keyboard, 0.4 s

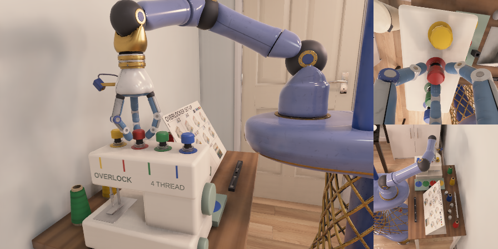R -121 138 529, 0 100 1, 68 0 73, 35, tips 0 -25 146, 22 13 146, -22 13 146. Base. Camera 414, -1 23 97, 100 4 0

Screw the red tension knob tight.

> r1 e2 x8 thumb 0 4 0 index -3 -2 0 middle 4 -2 0
